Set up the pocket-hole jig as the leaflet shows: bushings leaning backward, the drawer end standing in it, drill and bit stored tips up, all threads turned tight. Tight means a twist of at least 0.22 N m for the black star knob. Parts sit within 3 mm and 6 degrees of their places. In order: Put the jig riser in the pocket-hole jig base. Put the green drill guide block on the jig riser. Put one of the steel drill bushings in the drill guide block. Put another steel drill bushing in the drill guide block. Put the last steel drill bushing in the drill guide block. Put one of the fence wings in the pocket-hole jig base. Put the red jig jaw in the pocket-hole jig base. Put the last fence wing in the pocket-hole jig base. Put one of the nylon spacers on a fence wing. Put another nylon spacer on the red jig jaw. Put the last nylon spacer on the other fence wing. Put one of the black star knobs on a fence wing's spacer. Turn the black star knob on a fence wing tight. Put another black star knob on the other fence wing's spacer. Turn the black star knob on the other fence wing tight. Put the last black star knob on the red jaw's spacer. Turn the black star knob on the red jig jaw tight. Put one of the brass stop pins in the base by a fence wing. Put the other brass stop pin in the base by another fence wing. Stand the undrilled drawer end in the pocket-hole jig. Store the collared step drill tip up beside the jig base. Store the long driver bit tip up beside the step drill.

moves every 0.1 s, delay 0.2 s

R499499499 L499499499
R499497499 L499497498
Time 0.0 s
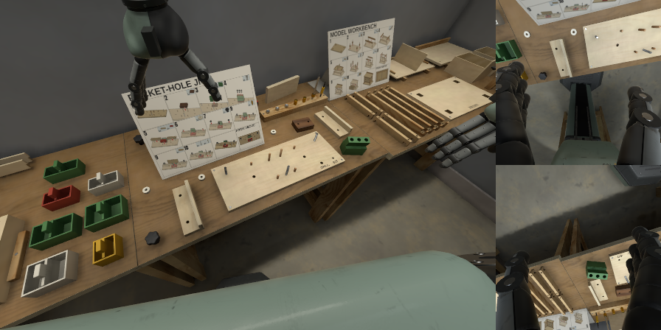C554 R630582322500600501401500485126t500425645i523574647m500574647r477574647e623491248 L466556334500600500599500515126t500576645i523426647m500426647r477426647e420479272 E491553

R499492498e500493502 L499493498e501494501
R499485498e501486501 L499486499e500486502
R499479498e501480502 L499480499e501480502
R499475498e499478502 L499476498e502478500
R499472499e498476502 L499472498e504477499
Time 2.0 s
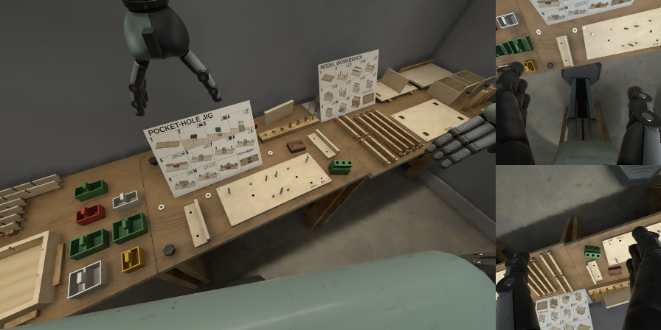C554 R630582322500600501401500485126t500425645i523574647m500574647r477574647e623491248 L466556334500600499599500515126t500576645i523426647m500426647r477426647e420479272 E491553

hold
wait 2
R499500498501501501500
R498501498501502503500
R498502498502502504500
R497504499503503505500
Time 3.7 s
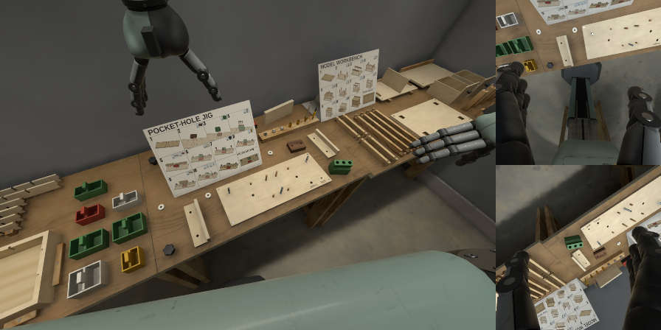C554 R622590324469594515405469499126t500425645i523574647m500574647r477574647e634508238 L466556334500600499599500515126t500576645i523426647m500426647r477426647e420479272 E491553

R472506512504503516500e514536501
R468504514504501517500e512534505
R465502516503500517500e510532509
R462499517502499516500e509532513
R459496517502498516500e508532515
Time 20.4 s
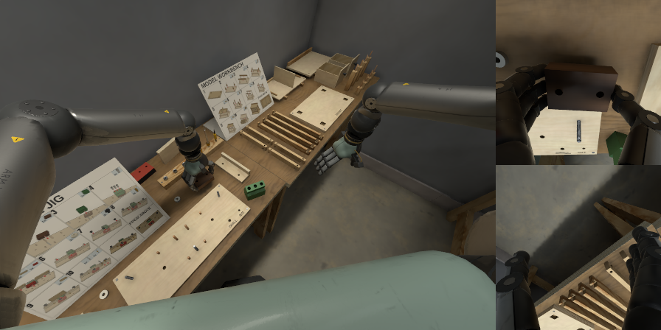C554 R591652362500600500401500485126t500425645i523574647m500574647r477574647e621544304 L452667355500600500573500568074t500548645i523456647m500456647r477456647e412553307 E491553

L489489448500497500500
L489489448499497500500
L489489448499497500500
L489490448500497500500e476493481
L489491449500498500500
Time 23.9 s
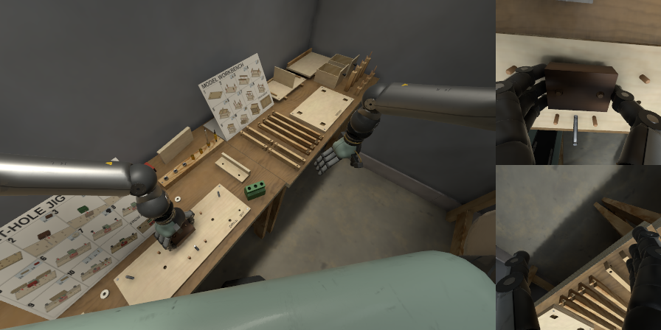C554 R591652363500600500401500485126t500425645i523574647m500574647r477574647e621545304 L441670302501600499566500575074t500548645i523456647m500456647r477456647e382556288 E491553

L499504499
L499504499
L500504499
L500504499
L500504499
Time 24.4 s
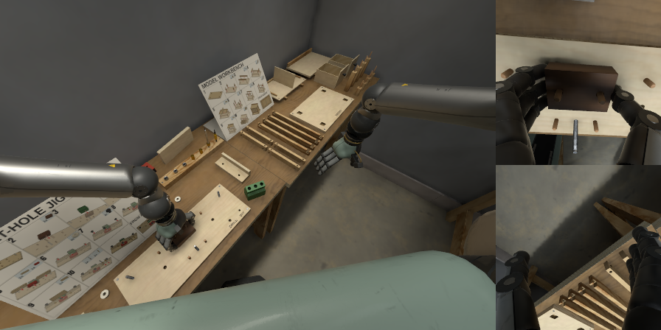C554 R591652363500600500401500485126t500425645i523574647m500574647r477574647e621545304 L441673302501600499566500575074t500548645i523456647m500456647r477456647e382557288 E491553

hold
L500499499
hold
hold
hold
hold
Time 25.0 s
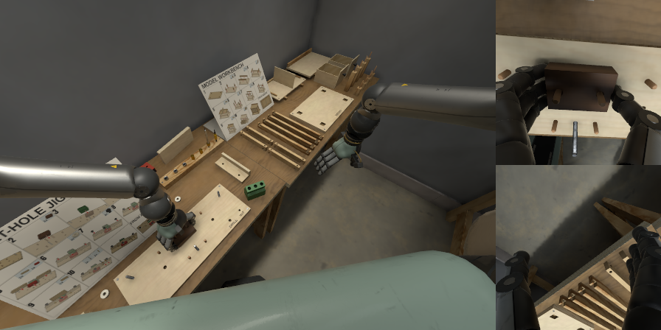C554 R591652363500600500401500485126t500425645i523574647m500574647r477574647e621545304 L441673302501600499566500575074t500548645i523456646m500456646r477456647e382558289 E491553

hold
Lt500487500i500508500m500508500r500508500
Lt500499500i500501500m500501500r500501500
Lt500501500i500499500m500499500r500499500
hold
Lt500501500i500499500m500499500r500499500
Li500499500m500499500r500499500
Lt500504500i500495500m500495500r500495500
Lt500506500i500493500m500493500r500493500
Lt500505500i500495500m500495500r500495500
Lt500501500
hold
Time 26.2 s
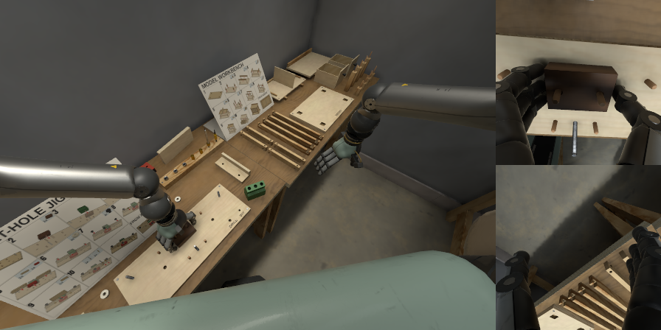C554 R591652363500600500401500485126t500425645i523574647m500574647r477574647e621545304 L441673302501600499566500575086t500554645i523449647m500449647r477449647e382558289 E491553

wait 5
L499492499500499500500
L499478499500497500500
L504466502500494500500
L514462508500488500500
L526468516500483501500
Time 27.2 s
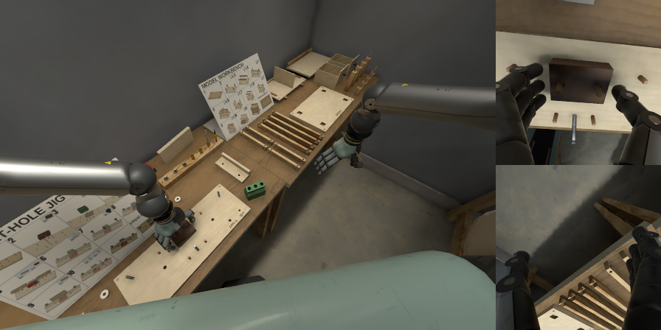C554 R591652363500600500401500485126t500425645i523574647m500574647r477574647e621545304 L441667302501600499563500577088t500554645i523448647m500448647r477448647e381556288 E491553

L536482523500482501500
L542492527500482500500e540499531
L544497528500481500500e543501529
L544497528500481500500
L543498527500482500500
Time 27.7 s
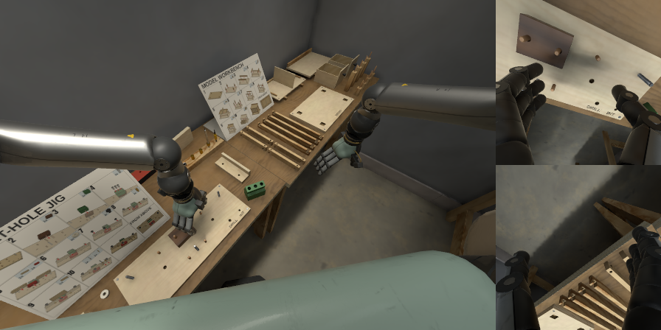C554 R591652363500600500401500485126t500425645i523574647m500574647r477574647e621545304 L459656314500600500536500593088t500554645i523448647m500448647r477448647e393550298 E491553

L542497527500482499500
L543497527501482499500
L542498527501482500500
L543498527500481500500e550504512
L542497527500482500500e552496509
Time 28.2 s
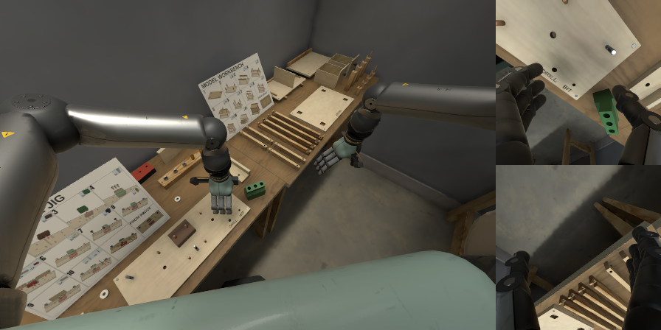C554 R591652362500600500401500485126t500425645i523574647m500574647r477574647e621545304 L483655329500600499501501600088t500554645i523448647m500448647r477448647e417552309 E491553

L543497528501482500500e553495504
L538500525502483500500
L529506518501486500500
L518508512501490499500
L506504504
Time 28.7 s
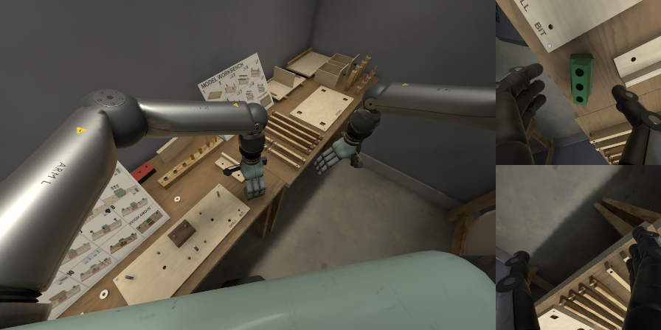C554 R591652362500600500401500485126t500425645i523574647m500574647r477574647e620545304 L505655344499600499468500595088t500554645i523448647m500448647r477448647e444553313 E491553

hold
hold
L499499499500500500500
hold
hold
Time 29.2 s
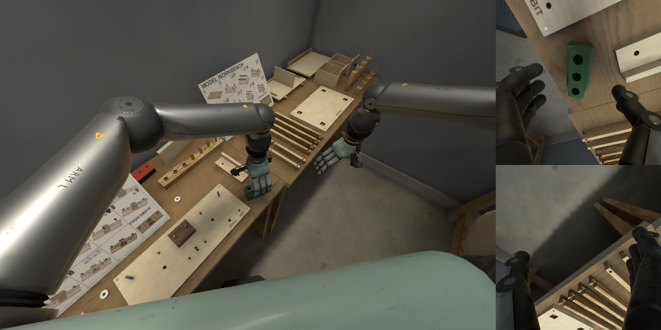C554 R591652362500600500401500485126t500425645i523574647m500574647r477574647e621545304 L508657347500600500462500592088t500554645i523448647m500448647r477448647e450556312 E491553

L498505498t500495500i500503500m500503500r500503500
L496510498t500491500i500507500m500507500r500507500
L496512498500501500500t500488500i500510500m500510500r500510500
L498512499t500490500i500512500m500511500r500511500
L499512499t500493500i500510500m500510500r500510500
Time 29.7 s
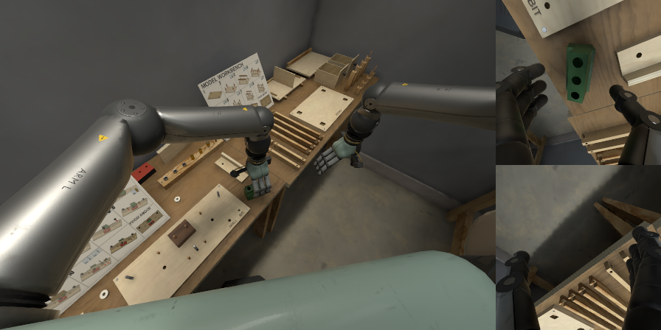C554 R591652362500600500401500485126t500425645i523574647m500574647r477574647e621545304 L508660347500600500462500592079t500549645i523452647m500452647r477452647e450557312 E491553

L499512499t500495500i500505500m500505500r500505500
L499513498t500496500i500504500m500504500r500504500
L499513498t500498500i500502500
L499512499t500492499i500506500m500506500r500506500
L499512498t500498500i500501500m500501500r500501500
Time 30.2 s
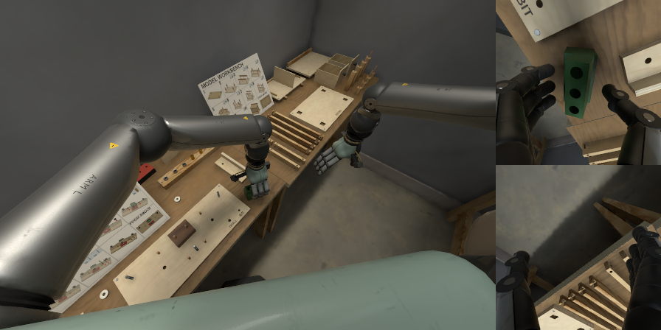C554 R591652362500600500401500485126t500425645i523574647m500574647r477574647e621545304 L507668347500600499463500593059t500540645i523463647m500463647r477463647e452563311 E491553

L499512498t500495500i500503500m500503500r500503500
L499511499t500501500i500498500m500499500r500499500
L499506499m500499500r500499500
hold
Li500499500
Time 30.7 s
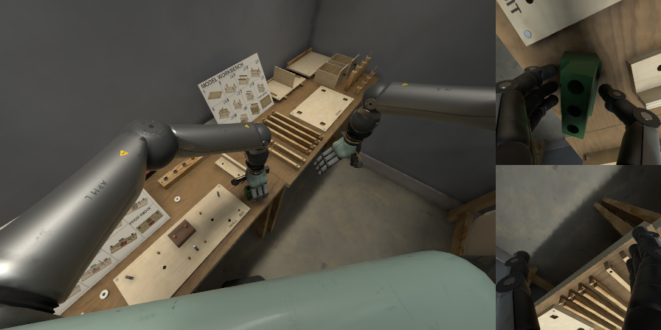C554 R591652362500600500401500485126t500425645i523574647m500574647r477574647e621545304 L507674347500600499463500593053t500536645i523465647m500465647r477465647e454566310 E491553

L499499498
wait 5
Lt500497500i500503500m500504500r500504500
Lt500495500i500505500m500505500r500505500
L499499498m500505500r500505500
Lt500495500i500505500m500505500r500505500
Lt500495500i500505500m500505500r500505500
Lt500495500i500505500m500505500r500505500
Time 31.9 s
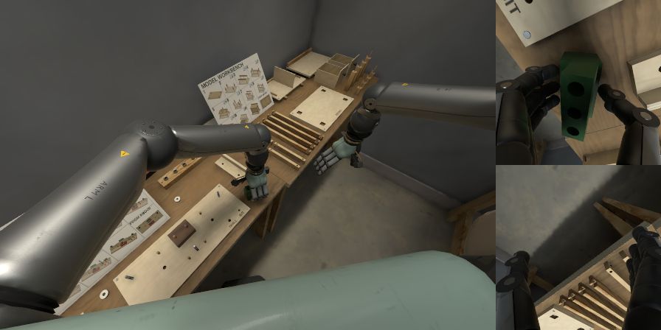C554 R591652362500600500401500485126t500425645i523574647m500574647r477574647e621545304 L508674346500600500463500593048t500534645i523468647m500468647r477468647e454567310 E491553

Lt500495500i500505500m500505500r500505500
Lt500501500i500501500m500501500r500501500
Lt500492498i500504499m500504499r500504499
Lt500484495i500508498m500508498r500508498
Lt500477493i500511497m500511497r500511497
Lt500478493m500511497r500511497
Lt500478493i500512497m500512497r500512497
hold
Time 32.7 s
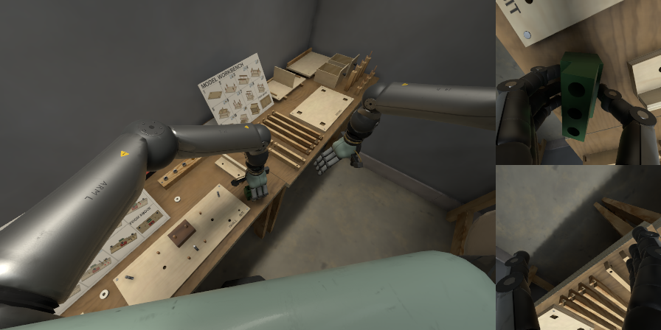C554 R591652362500600500401500485126t500425645i523574647m500574647r477574647e621545304 L507674346500600499463500593039t500530644i523473647m500473647r477473647e454567310 E491553

hold
L499490498500502500500
L498482498500505500500
L496479497500511500500
L494480495500516500500
L490484492500518500500
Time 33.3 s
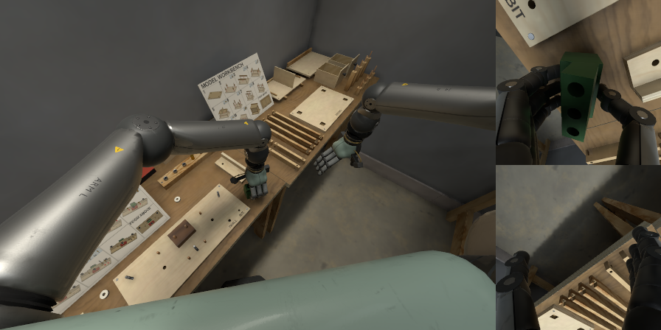C554 R591652362500600500401500485126t500425645i523574647m500574647r477574647e621545304 L507670346500600499468500595038t500529644i523473646m500473647r477473647e453564311 E491553

L485489490500518500500
L483493488500518500500e485486502
L483494487500518500500
L483495487500518500500
L483496487500518500500
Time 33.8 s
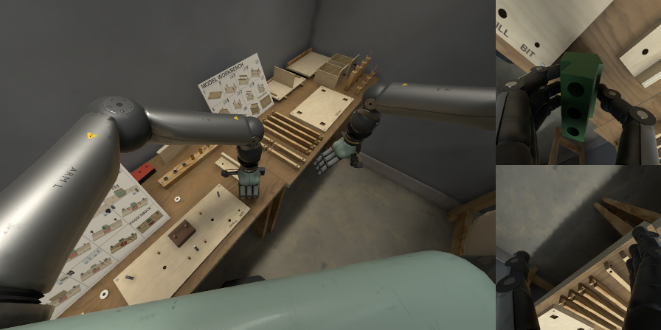C554 R591652362500600500401500485126t500425645i523574647m500574647r477574647e621545304 L501664342499600500502500600038t500529644i523473646m500473647r477473647e445556312 E491553

L482496488500518500500
L482496487500519500500
L483496487500518500500
L483496487500518500500
L482496488500518500500
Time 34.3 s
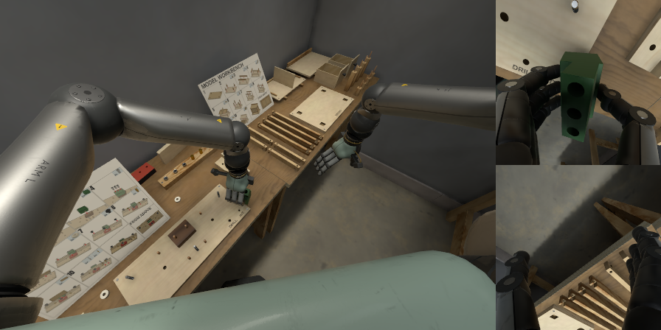C554 R591652362500600500401500485126t500425645i523574647m500574647r477574647e621545304 L492662335499600500536500593038t500529644i523473646m500473647r477473647e435550313 E491553

L483495488500518500500
L482496487500518500500
L482496487500518500500
L483496487500518500500
L483495488500518500500
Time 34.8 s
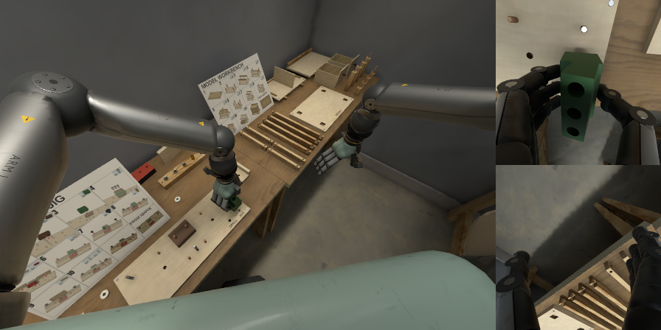C554 R591652362500600500401500485126t500425645i523574647m500574647r477574647e621545304 L482660329499600500566500575038t500529644i523473646m500473647r477473647e427545311 E491553

L483495487499519500500e488487496
L483496487499518500500
L483496488500518500500e483497495
L482496488500518500500e479502494
L482496487500518500500e482500494
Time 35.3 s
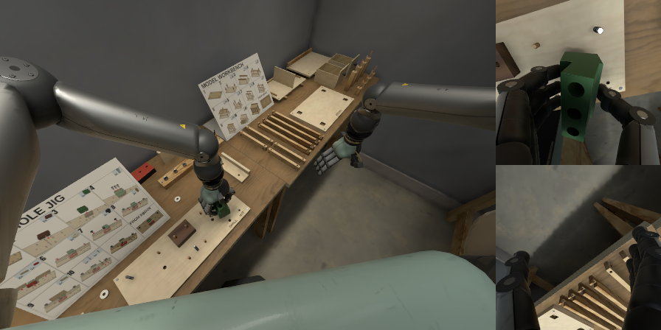C554 R591652362500600500401500485126t500425645i523574647m500574647r477574647e621545304 L473658323500600500588501548038t500529644i523473646m500473647r477473647e419539309 E491553

L482496487500518500500
L483496488500518500500e482498493
L484496488500517500500e480504492
L483496487500517500500e482502492
L482496487500518500500e481501491
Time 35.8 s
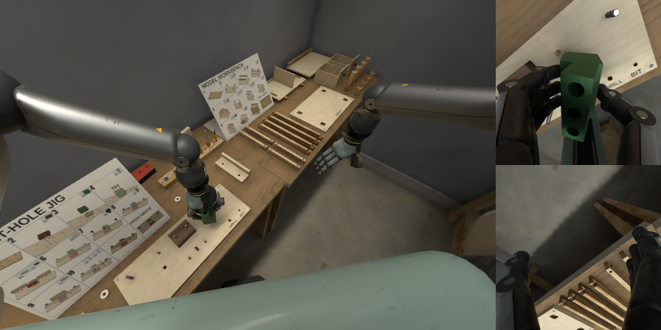C554 R591652362500600500401500485126t500425645i523574647m500574647r477574647e621545304 L464657316500600500599500515038t500529644i523473646m500473647r477473647e409538306 E491553

L482496488500518500500e481506490
L483497487500518500500
L483496487501518500500
L483496487501519500500e481501488
L483496487500518500500e480505487
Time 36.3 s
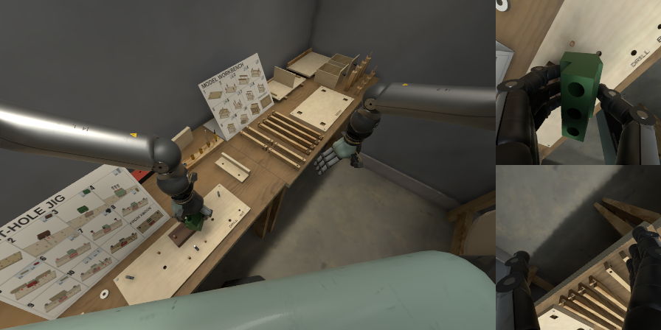C554 R591652362500600500401500485126t500425645i523574647m500574647r477574647e621545304 L456655310500600500598500481038t500529644i523473646m500473647r477473647e398539300 E491553

L482496488499518500500e482503487
L482496488500518500500
L483498488500517500500e483504486
L486503489500517500500e484513487
L490507492500514500500
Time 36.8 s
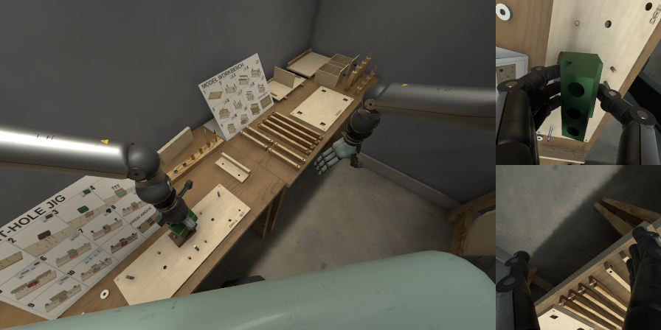C554 R591652363500600500401500485126t500425645i523574647m500574647r477574647e621545304 L446653304500600500585500448038t500529644i523473646m500473647r477473647e388540293 E491553

L494505496500508500500
hold
hold
hold
hold
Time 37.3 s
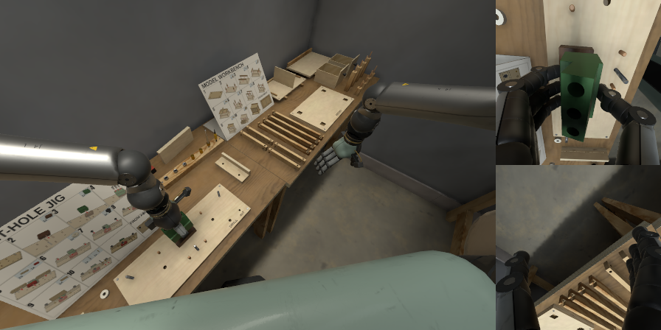C554 R591652363500600500401500485126t500425645i523574647m500574647r477574647e621545304 L443655301500600500575500434038t500529644i523473646m500473647r477473647e382543289 E491553

hold
L500500498501500500500
L500502498
L499504498500500501500
L499504498500501501500
L499503498
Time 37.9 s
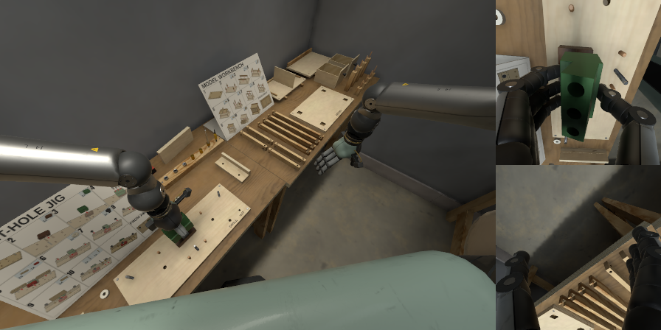C554 R591652363500600500401500485126t500425645i523574647m500574647r477574647e621545304 L443656301500600500576500435038t500529644i523473646m500473647r477473647e383544289 E491553

L499503498
L499504497
L499504498
L500504499
L500503499
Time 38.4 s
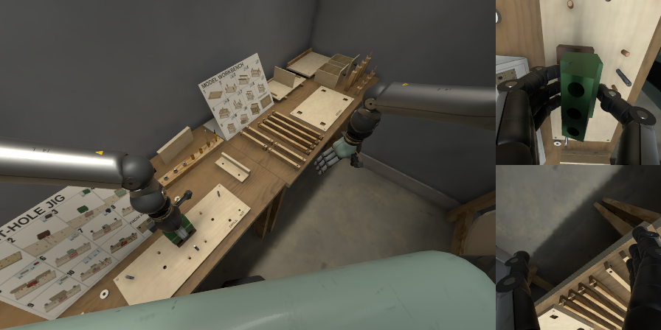C554 R591652363500600500401500485126t500425645i523574647m500574647r477574647e621545304 L443659300499600500575501434038t500529644i523473646m500473647r477473647e383545290 E491553

L500503499
L500504499
L499504499
L499503498
L500503498
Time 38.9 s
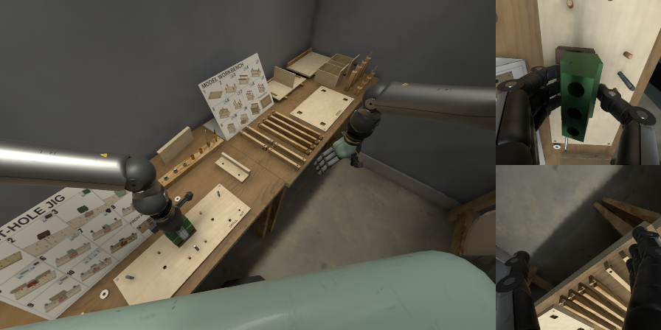C554 R591652363500600500401500485126t500425645i523574647m500574647r477574647e621545304 L443661301499600500575501434038t500529644i523473646m500473647r477473647e384547290 E491553

L500504499
L500504499
L500504499
hold
L500499499
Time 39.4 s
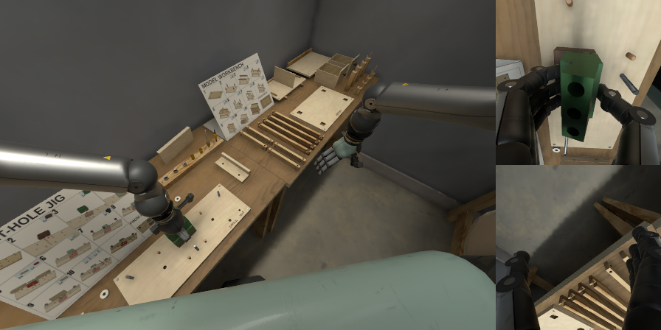C554 R591652363500600500401500485126t500425645i523574647m500574647r477574647e621545304 L443664301499600500575501434038t500529644i523473646m500473647r477473647e384549291 E491553

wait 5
Lt500487497i500507498m500508498r500508498
Lt500498500i500501500m500501500r500501500
Lt500501500i500499500m500499500r500499500
hold
Lt500501500i500499500m500499500r500499500
Li500499500m500499500r500499500
